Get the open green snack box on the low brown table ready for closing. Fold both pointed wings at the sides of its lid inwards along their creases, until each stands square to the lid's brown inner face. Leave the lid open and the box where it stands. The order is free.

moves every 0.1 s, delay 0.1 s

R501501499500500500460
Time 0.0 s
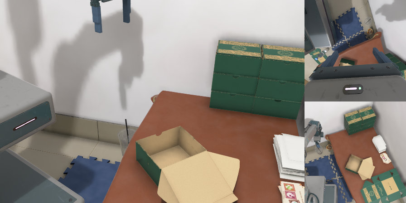C531 R472574482501600500561500579110e419473427

R502504495499499500460
R503507487498497501460
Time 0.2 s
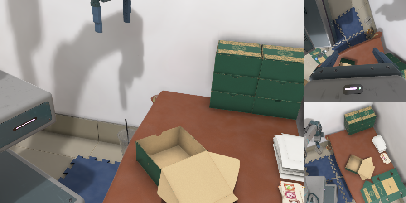C531 R472574481501600499560500580079e419473427

R507513473494491501460
R511520458490485502462
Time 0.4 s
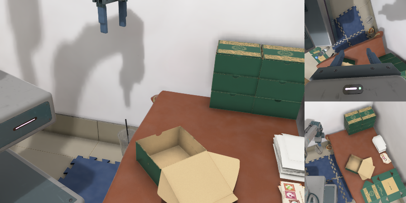C531 R473576477500600496557503582040e420474426

R511525448486479503500
R512527444483475504500
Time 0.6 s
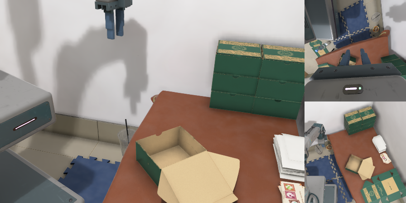C531 R476581466499599487545512589032e422474426

R512526444481472504500
R513526445479471504500
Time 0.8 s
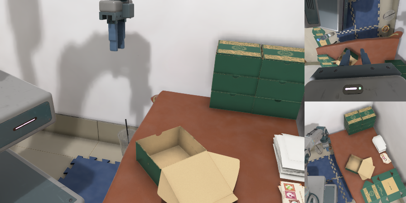C531 R478586455500597474526525593032e425476427

R513524447479471504500
R513524448479471504500
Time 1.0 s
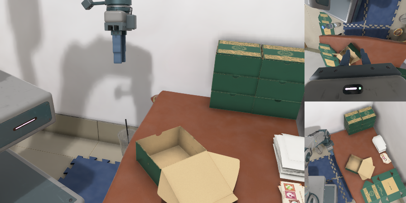C531 R480590445504592461507539592032e427478429

R513524449479470504500
R512524451479469504500
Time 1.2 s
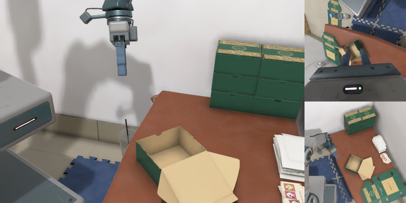C531 R483595434511586450487551585032e429480431

R512524451479470503500
R512524450480470503500
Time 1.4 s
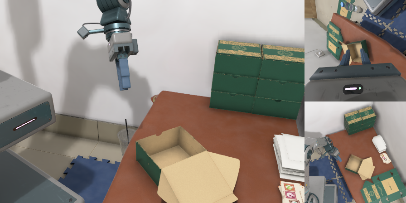C531 R485599424520578441469562572032e431483434

R513525449480471503500
R514526448480472503500
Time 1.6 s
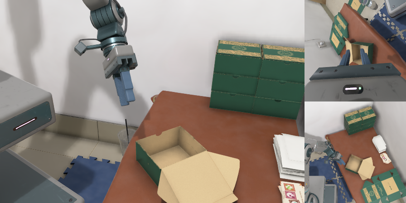C531 R488604414531570436454570555032e432487438

R514527448481473503500
R514527448483475503500
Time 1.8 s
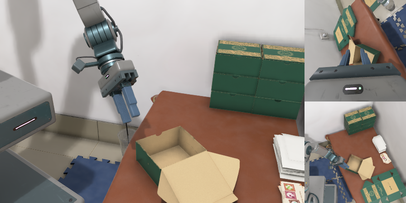C531 R490609404542562434444575535032e435493444

R515527449486479503500
R516528451488483502500
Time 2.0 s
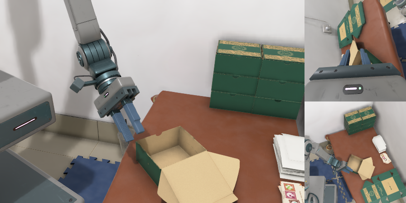C531 R493614394551556435438576517032e439501450

R514526459492489501500
R511521473497494500500
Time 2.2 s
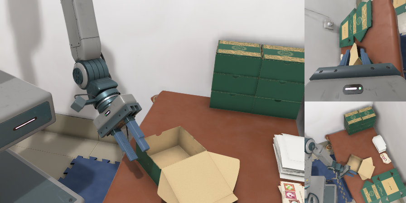C531 R496620385556553436436576507032e446510451

R507513486
hold
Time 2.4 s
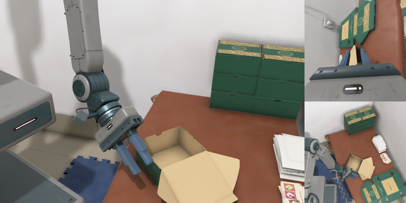C531 R498623382557552437436576505032e450513449

R502502499
R501501499
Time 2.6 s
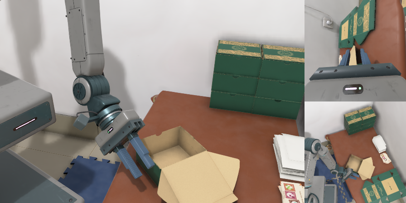C531 R498623382557552437436577505032e450513449

hold
R501502499
R504505497
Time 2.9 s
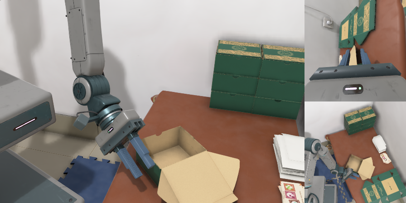C531 R498623381557552437436577506032e450513448

R509509494e499506505
R514515490499501500500e505513504
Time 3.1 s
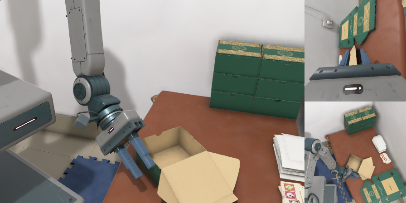C531 R499623381557552437436577506032e451515448

R518518489499501499500e509516501
R519519487e512515496
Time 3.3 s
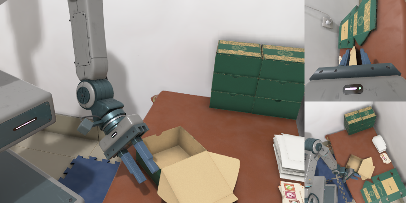C531 R502626379557552436436577505032e454519448

R519517488500500500486e510513496
R515513491e506508497
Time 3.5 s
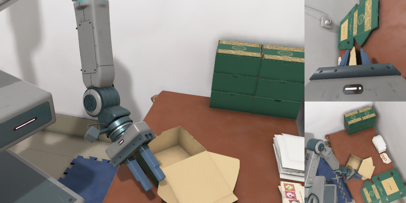C531 R506630376557551435437577506032e458523446

R510509494500499500481e502504500
R504506497
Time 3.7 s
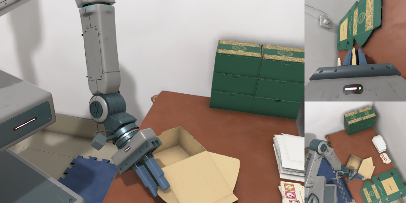C531 R508632374557551435437577505005e459525445

R502503498
R501501499498498504500
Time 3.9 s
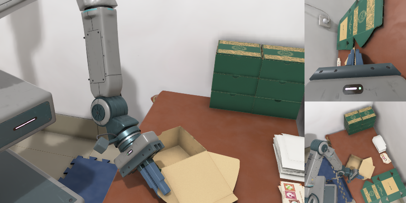C531 R509633374557551436437577505004e460525445

R502499500495495509500
R504497501491491517500
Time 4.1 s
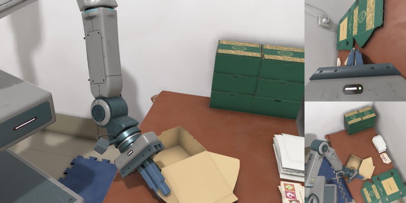C531 R509632374557552436434575502004e459525446

R507496500487488523500e481495521
R508496501485486528500e477503528
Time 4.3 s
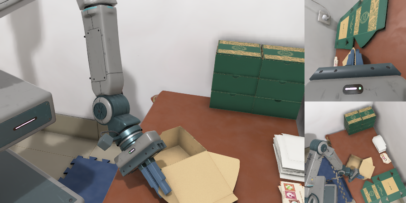C531 R510631374554554436425566493004e457524448

R509497501484485528500e473515537
R509497502486487525500
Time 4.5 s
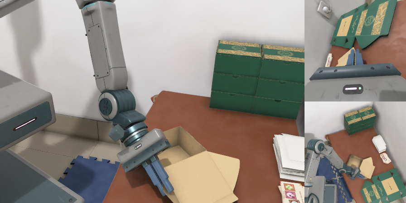C531 R511630374550557435415549478004e453528454

R507499502488489521500
R507499503490490518500
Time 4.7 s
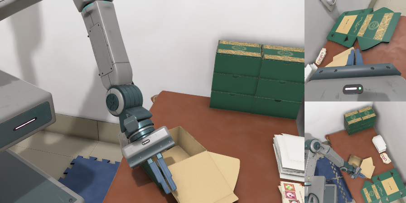C531 R513630374545559433411531467004e448536462

R508499503490489517500
R509499504490489518500
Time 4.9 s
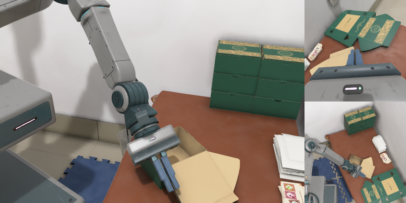C531 R514629375543560432411518459004e441550470

R506500502491492516500
R504502501493495511500
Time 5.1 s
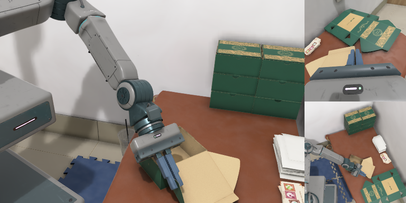C531 R516629376540560431413503451004e438557472

R501502500497497506500
R501502499499499503517
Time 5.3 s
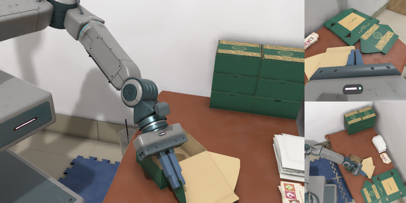C531 R516629376539560430414495449004e437560472

hold
hold
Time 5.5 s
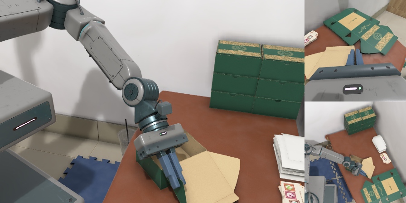C531 R516629376538560430414494449021e438560472

hold
R500501500500500500522
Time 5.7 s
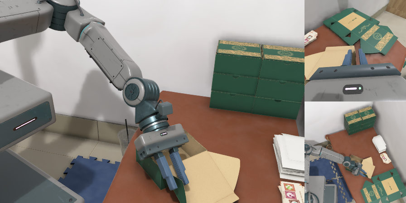C531 R516629376538560430414494449021e438560472

R499496502
R499487506
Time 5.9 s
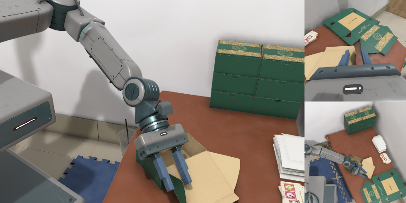C531 R516629376538560430414494449043e437560473

R505480517498497504500
R514478530495495509500
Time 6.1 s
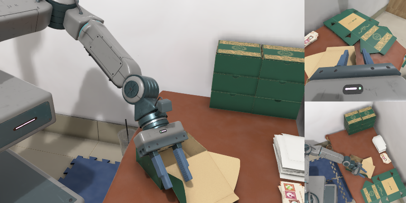C531 R516625378538560430414494449043e435558474

R522484536491492517500
R526493535488489523489
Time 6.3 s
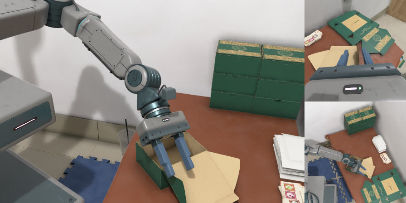C531 R519620385536560429418485445043e432562476

R528500531487487528500
R527504529486487529500
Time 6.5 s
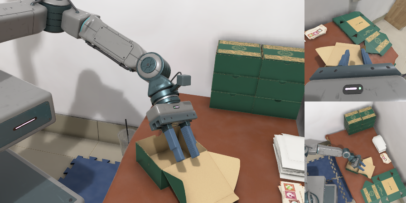C531 R524619391532559426427466441032e433565475

R527505527486487529500
R526507526486486529500
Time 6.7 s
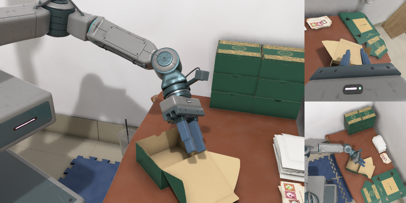C531 R530620397527558423441446440032e437568472

R528508526486486529500
R529509527486486528500e516518485
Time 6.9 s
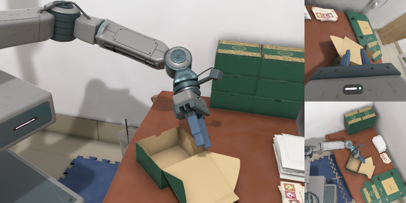C531 R535620402523555420459430441032e441570469

R531511527487487526500e520521480
R531514526489489523500
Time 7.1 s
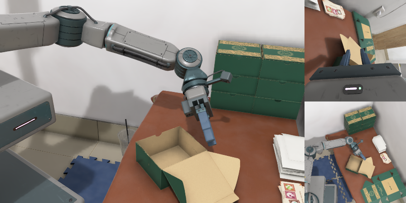C531 R541622408520551416479418446032e447575464

R526514520492492516500
R518513512496495509500
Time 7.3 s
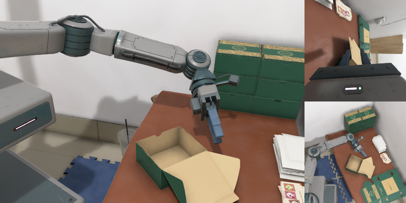C531 R547624413518547414496413452032e453578457

R510510506
hold
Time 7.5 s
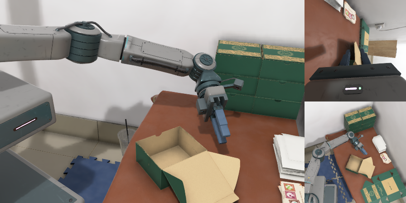C531 R549626415518546413502411454032e456579454

hold
hold
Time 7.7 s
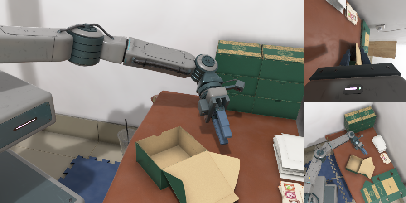C531 R550627415519546413501411454032e456579454

hold
R502502500
R502503498
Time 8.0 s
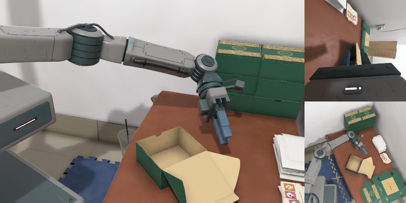C531 R550627415519546413501412453032e456579454

R503505491500500499500
R503509482501500498500
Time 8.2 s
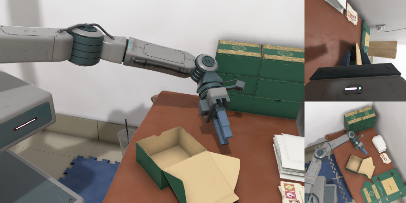C531 R550627414519546413501412453032e456579453

R503514472502500497500
R503516470502499498487
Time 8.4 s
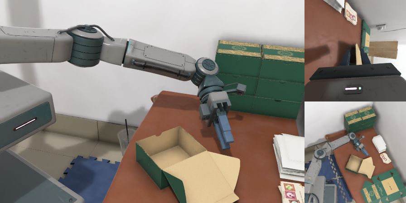C531 R550630409520547414499412452032e455580453

R503514476
R503509485500500500484
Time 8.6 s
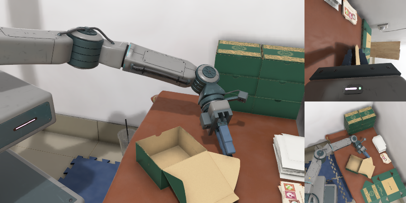C531 R551632403521547414499413451019e455582453

R502505493
R502503497501501498500
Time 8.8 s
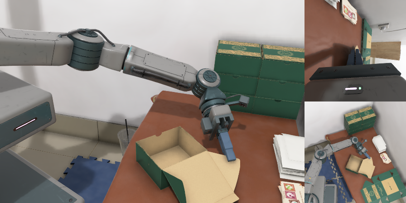C531 R551633401520547414499413452002e456582452

R501500499503502495500
R501498499506505490500
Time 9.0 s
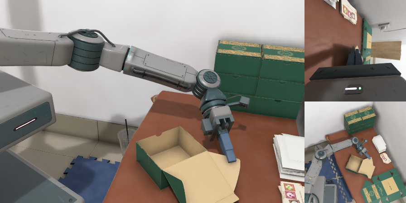C531 R551633401521548415496413450002e456582452

R500496497511510482500
R500495496515514475500e489490516
